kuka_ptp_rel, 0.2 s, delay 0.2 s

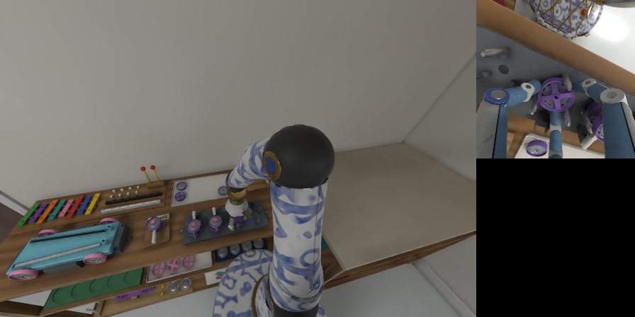R joints -1 14 10 136 -4 31 -70, 363 61 822, -1 1 -100, 9 100 0, 52, tips 0 -33 147, 30 17 147, -30 17 146. Torso joints 454. Base. Camera 22 132 1486, 73 -17 -66, -22 -98 0

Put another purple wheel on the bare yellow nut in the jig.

PTP_REL {A1 0.06, A2 -0.30, A3 0.07, A4 -0.03, A5 0.11, A6 0.32, A7 -0.08}
GRIP(61.3)
SET_thumb({thumb_x 0.0, thumb_y -4.0, thumb_z 0.1})
SET_index({index_x 2.1, index_y 1.7, index_z 0.1})
SET_middle({middle_x -4.3, middle_y 1.8, middle_z 0.1})
